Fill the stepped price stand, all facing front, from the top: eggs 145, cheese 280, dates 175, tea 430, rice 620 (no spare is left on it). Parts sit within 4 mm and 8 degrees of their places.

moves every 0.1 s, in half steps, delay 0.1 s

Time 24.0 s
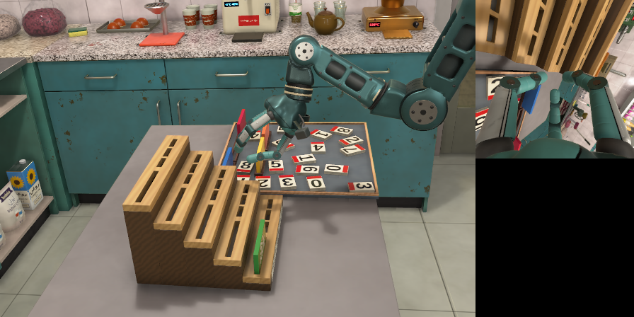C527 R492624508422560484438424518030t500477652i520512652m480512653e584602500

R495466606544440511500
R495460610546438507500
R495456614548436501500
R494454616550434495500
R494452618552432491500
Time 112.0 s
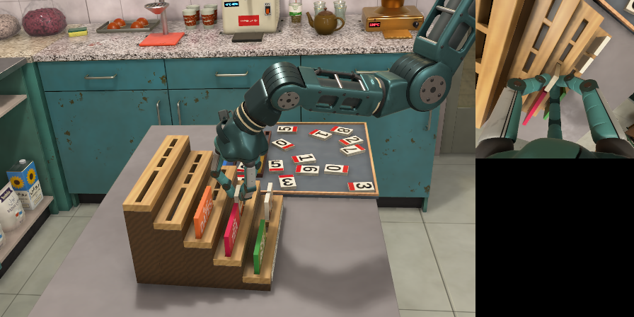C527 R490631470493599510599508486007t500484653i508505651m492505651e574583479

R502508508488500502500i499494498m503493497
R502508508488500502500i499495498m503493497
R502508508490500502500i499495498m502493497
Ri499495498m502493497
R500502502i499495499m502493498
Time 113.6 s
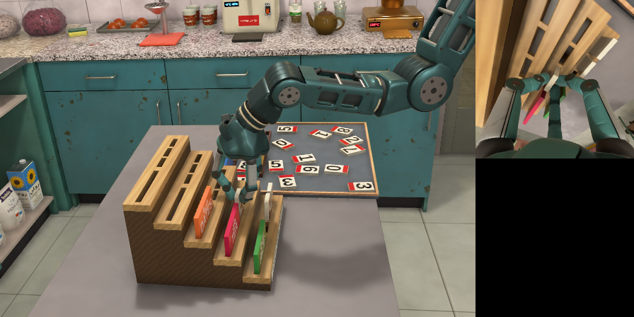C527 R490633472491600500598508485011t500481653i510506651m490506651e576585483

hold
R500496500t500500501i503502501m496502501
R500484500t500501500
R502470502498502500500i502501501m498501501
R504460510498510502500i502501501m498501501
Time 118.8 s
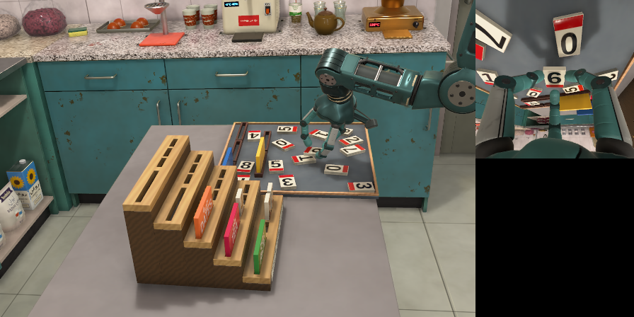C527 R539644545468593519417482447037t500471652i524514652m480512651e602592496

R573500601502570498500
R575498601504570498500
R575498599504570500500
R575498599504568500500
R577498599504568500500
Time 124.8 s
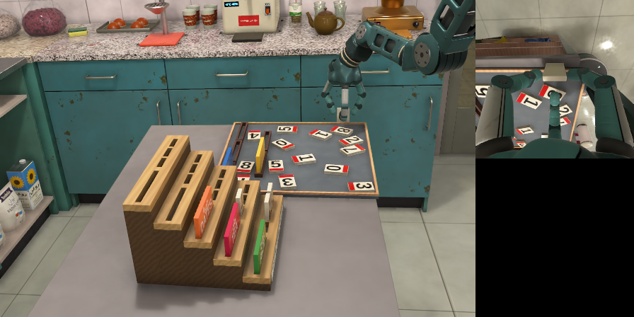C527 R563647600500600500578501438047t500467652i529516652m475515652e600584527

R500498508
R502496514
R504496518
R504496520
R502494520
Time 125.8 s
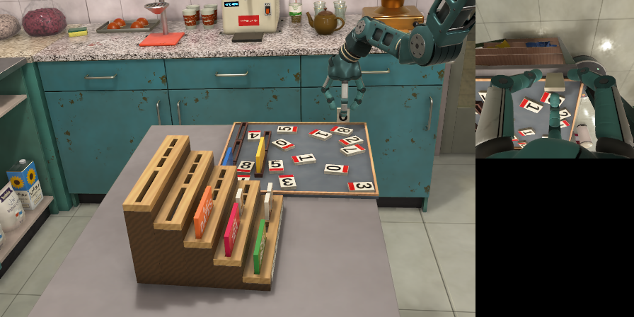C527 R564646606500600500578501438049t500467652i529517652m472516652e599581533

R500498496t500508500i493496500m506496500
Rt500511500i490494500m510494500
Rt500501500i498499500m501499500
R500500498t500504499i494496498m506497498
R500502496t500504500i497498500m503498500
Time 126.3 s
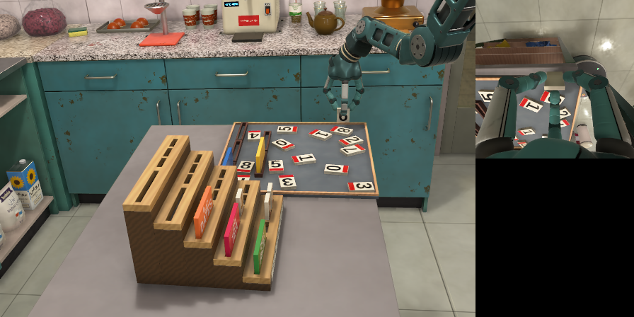C527 R564646606500600500578501438034t500474652i522513652m478513652e599581532

Rt500504501m503498501
Rt500503501i497499501m502499501
Rt500505500i496498500m504498500
Rt500506500i496498500m504497500
Rt500505500i496497500m504498500
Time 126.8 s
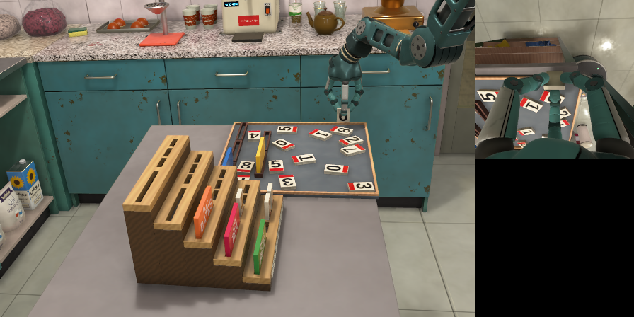C527 R564646605500600500578501438021t500482653i516509652m483510652e599581532

Rt500505500i496498500m504498500
Rt500505500i496497500m504497500
Rt500501500i495497500m501500500
Rt500502499i498499499m503498499
R500500500t500505497i495497497m508496496
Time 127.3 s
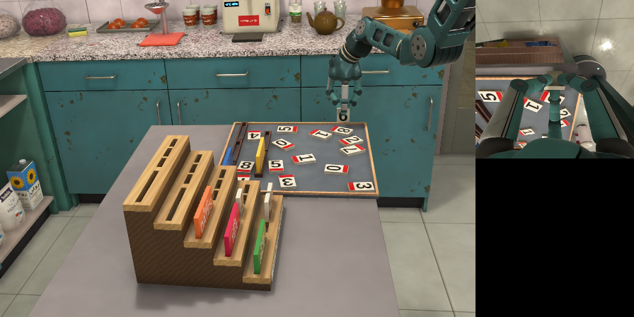C527 R564646605500600500578501438012t500487653i511507653m486508653e599581532

Rt500509495i492495494m512493493
R500498500i491495494m513492492
R500484500t500506497
R500470498500498500500m512493494
R492458488498494500500t500506497i493496496
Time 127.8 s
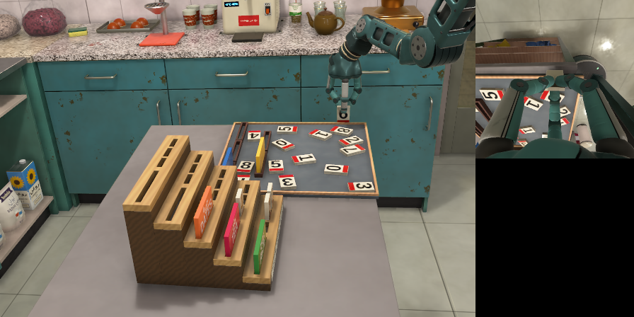C527 R564643605500600501579501438007t500490651i509505650m486508652e599581532

R482454472494490500500
R463466436492478500500
R447482401488466498500
R440494381488460498500
R438498377488458498500
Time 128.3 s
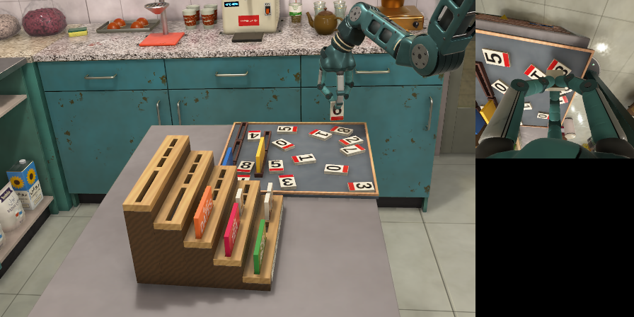C527 R555635588501600494589496455007t500491650i508505650m486508653e598584526

R440500375486458500500
R442498377486460500500
R444498375488460500500
R444498375490458502500
R444498373490458502500
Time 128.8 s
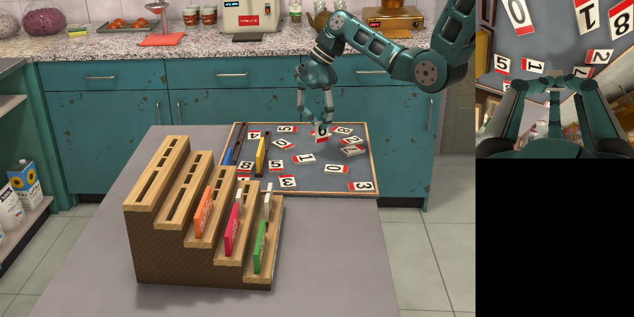C527 R539634554506599485600493494007t500491650i508505650m486508653e595588513

R444496373488458502500
R446496373488458504500
R446494375490460504500
R448494373492460504500
R448492373492460506500
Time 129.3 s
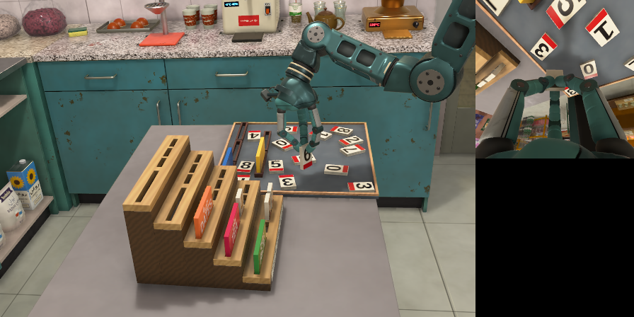C527 R524633519512597481594496534006t500491650i508505650m486508653e591589504

R448492373492460506500
R450492371492460506500
R448492371494462508500
R446494377496464510500
R439502399500468514500
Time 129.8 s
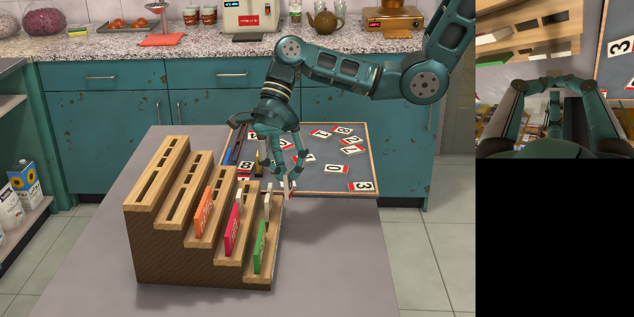C527 R511631484514597481575503566006t500491650i508505650m486508653e581587497

R439514427502476518500
R454524463502488514500
R476526492502496508500
R490518504502500506500
hold
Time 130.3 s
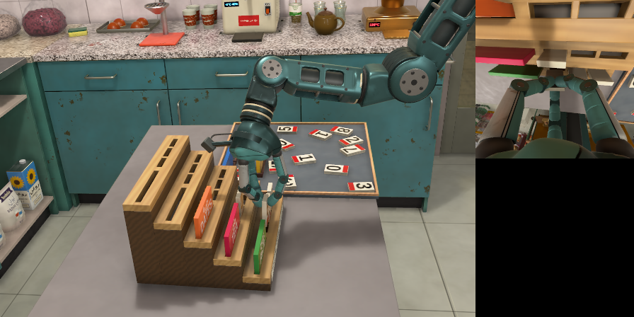C527 R499636471507599485563508577006t500491650i508505650m486508653e573583491

hold
hold
hold
R500502500
R502506502498500500500
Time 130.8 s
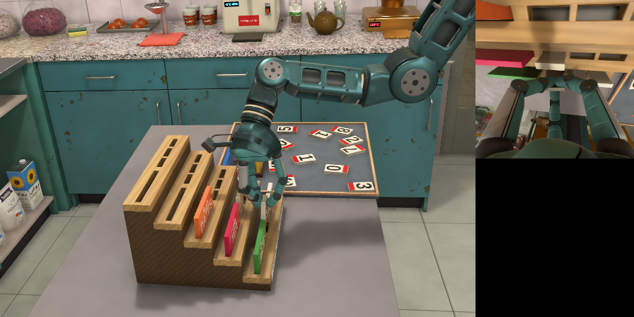C527 R499637471506599485563508577006t500491650i508505650m486508653e573583491

R502510502
R500510502
R500506504
R500504504
R500504504
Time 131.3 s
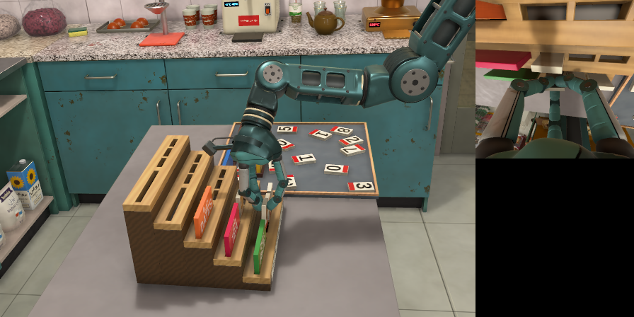C527 R499639472506599484563509577006t500491650i508505650m486508653e573583492

R500504506
R500506502502500500500
R498508496508498498500
R498508492512498498500
R498508492514500498500
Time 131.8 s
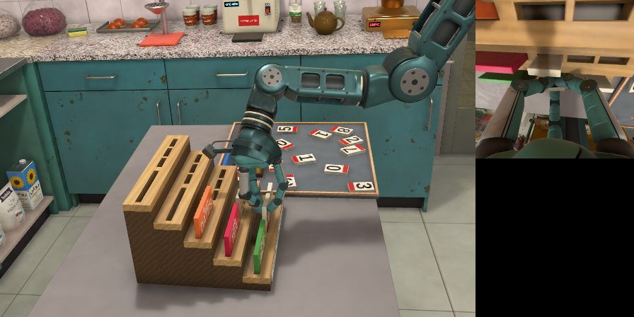C527 R499640472507599488563505578006t500491650i508504650m486508653e573583491

R498508492512500500500
R498508492512500500500
hold
R498502498
hold
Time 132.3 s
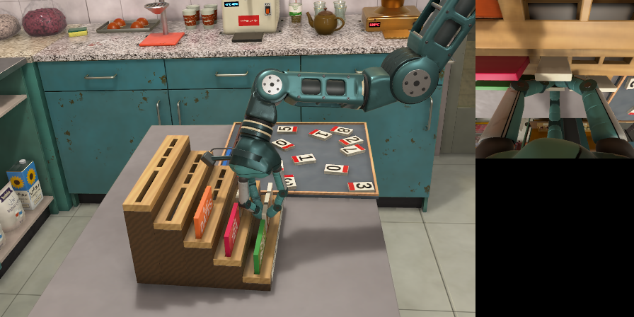C527 R499642470507600497563498578006t500491650i508504650m486508653e572583489

hold
R500502502500500498500
Rt500502499i496498498m510494495
Rt500496500i502501500m504497497
R500502500t500491502i508505502m499501499
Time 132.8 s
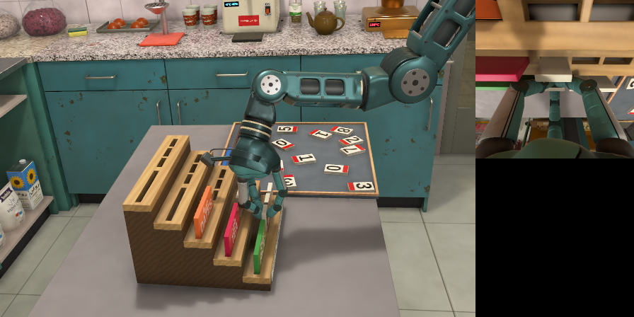C527 R499642470508600497563497578006t500491650i508504650m486508653e571582489

Rt500490502i509505503m498501500
Rt500492502i509505503m498501500
Rt500497500i508504502m498501500
R498490500t500499500i507504502
R498476502i507504502
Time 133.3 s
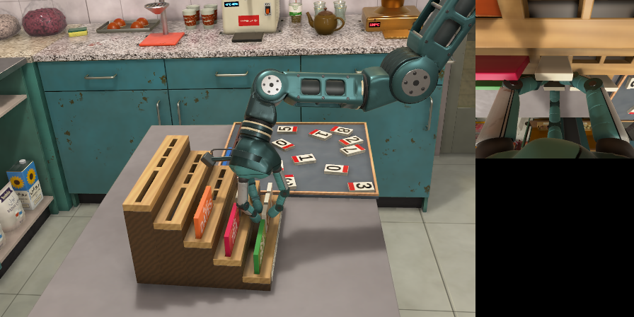C527 R499642470508600497563497578021t500480652i516509652m483510652e571583489

R504464508500504500500i504502501
R514458516500508500500t500498500i501500500m498501500
R531466546498522502500t500493500i504502499m494504500
R553480583498540506500t500489500i507504499m490506500
R569496607500552506500
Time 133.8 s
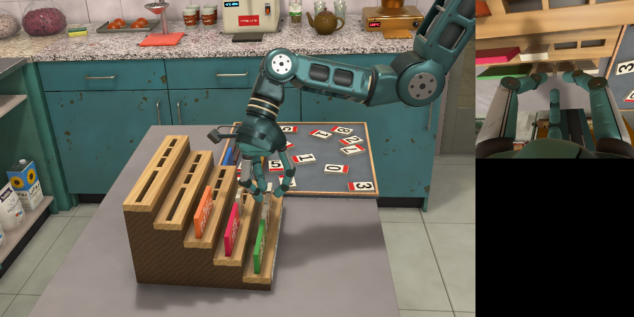C527 R504633478506600495572499569032t500476652i522513652m479512652e576585490

R573506615500558506500m495503500
R572516617502560508500
R570524617504560506500
R568528617504562506500
R569528615506562506500
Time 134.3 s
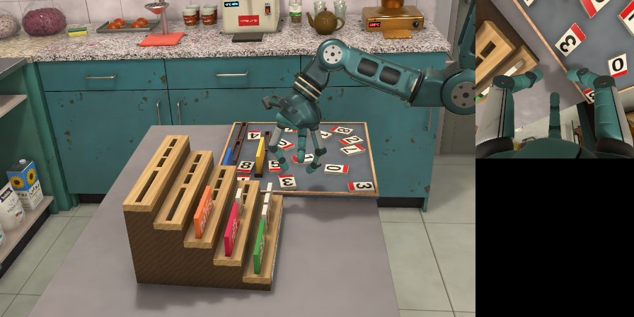C527 R525637512495600496599506515046t500469652i527516652m473516652e605593493

R567534611506558506500
R563542603506554504500
R547546575504540502500
R526546536504520500500
R508532514504508498500
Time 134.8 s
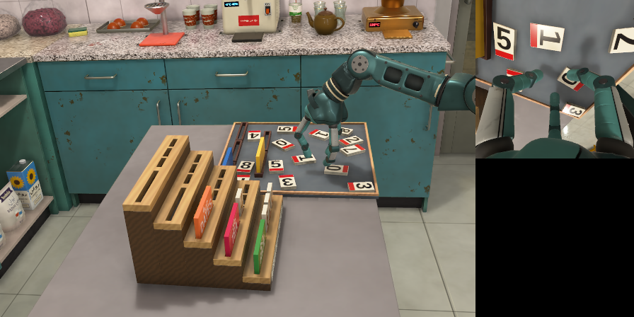C527 R538646534490600501596509475046t500469652i527516652m473516652e614593490

R502512504502502498500
hold
R500500500
hold
R500508498
R500516498
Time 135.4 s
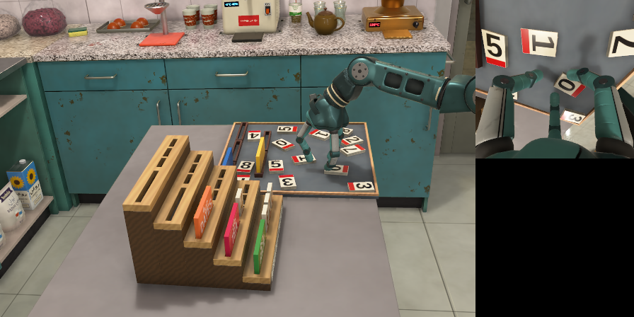C527 R539649535492600502596509474046t500469652i527516652m473516652e614593490

R502520498
R500516500500502500500
R500512500
R500506500t500501500m501500500
R500506500t500505500i496498500m504498500
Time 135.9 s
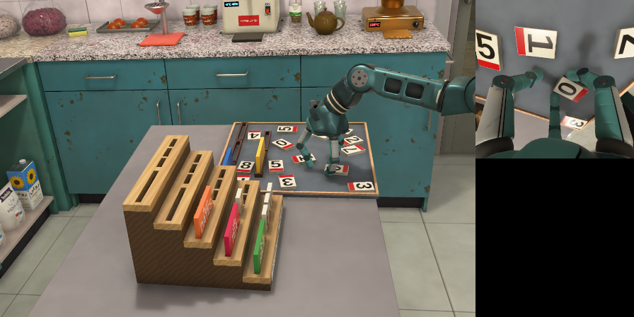C527 R539653535492600502596509473046t500469652i527516652m473516652e614593490

hold
Rt500504500
R500506502t500503500i500500501m500500501
Rt500502499i497498499m503498499
Rt500502499i496498499m504497499
R500502500t500503499i495497498m506497498
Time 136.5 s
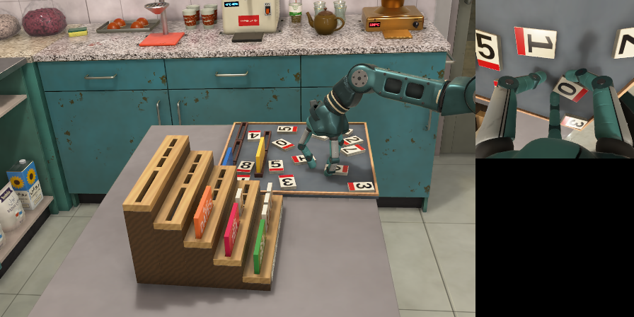C527 R539653535492600502596509473038t500476652i525514652m475515652e614593490

R500494500i495497499m505497499
R500486500t500501500
R500480500
R500480500
R500484500
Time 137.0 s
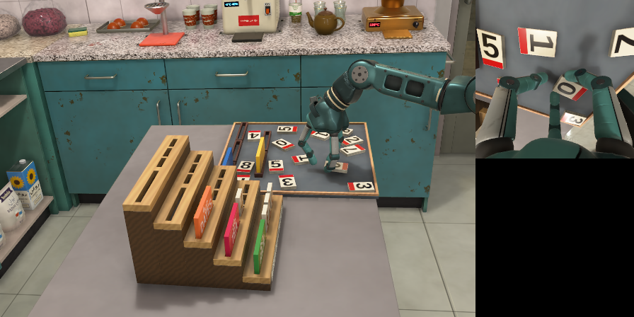C527 R539650535492600502596509473036t500478651i524514652m475514652e614593489

R500490500
hold
hold
R510498496500486498500
R524496492500470494500
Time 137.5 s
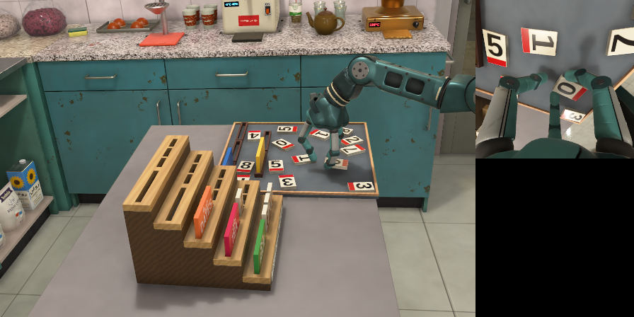C527 R539648535492600502596509474036t500478651i524514652m475514652e614593489

R546492485500444490500
R562486479500420490500
R572486477500406494500
R574488477500404498500
R572500479498408500500
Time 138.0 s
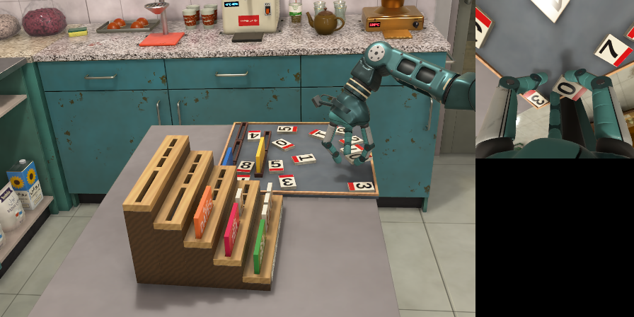C527 R555646530498600500592502539036t500478651i524514652m475514652e616593487

R564514481496418500500
R540526487496448500500
R518532494496480498500
R506528500
R502520500500500498500
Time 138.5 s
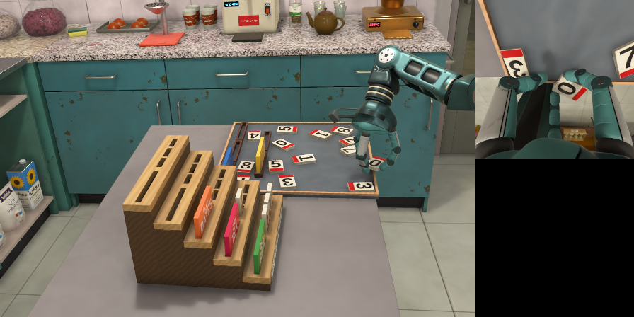C527 R566651526497600497562504578036t500478651i524514652m475514652e615593487

R500514500
R500512500
hold
R500502500
R500488500
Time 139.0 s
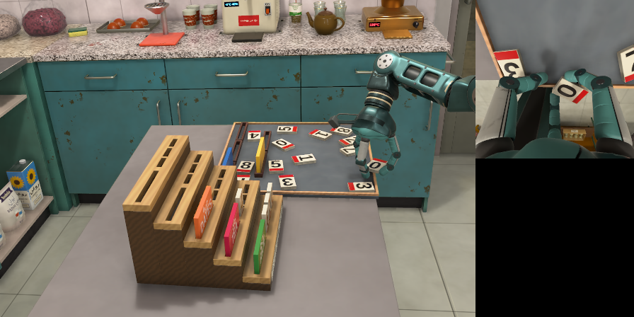C527 R566653526497600497562504578036t500478651i524514652m475514652e615593487

R496474496498498500500
R476466480492490504500
R450464461486480508500
R425474441480470510500
R409488425476466510500
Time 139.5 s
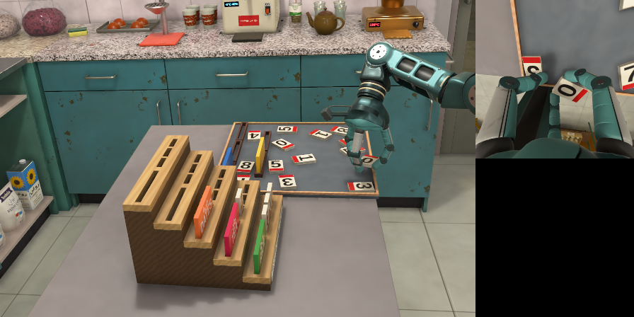C527 R559646520495599489553512584036t500478651i524514652m475514652e614593489

R403496419474464510500
R403498417474464510500
R405500417476466510500
R413504425480470510500
R439516451486480508500
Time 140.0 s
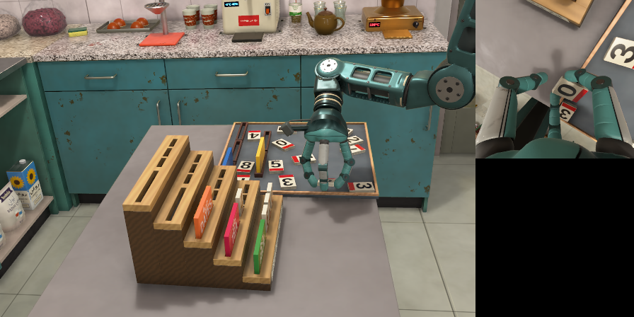C527 R533645497495594466521534591036t500478651i524514652m475514652e599592499

R464528480492490506500
R486528500
R498518508500500502500
R502506508504500500500
R502496508510500498500
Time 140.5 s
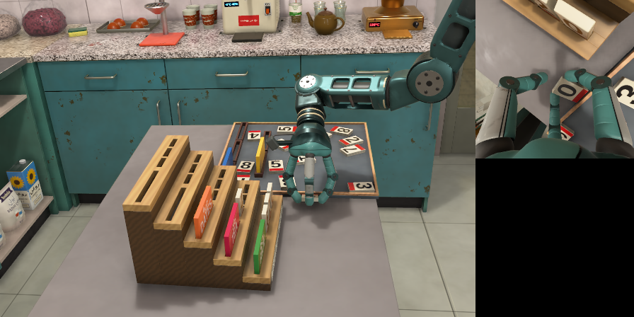C527 R526651493494592461513539591036t500478651i524514652m475514652e589589503

R502486508518500498500
R500480510524500496500
R502482514526500496500
R504486518526500496500
R504492520526500496500
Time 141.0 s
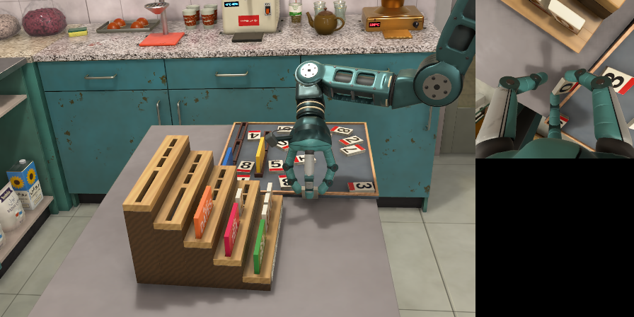C527 R527647497497598480514520597036t500478651i524514652m475514652e591590500

R502496522526500496500
R502500520522500496500
R502502516516500496500
R502502508508500498500t500497500i498499499m502499499
Rt500493501i502501500m499501500
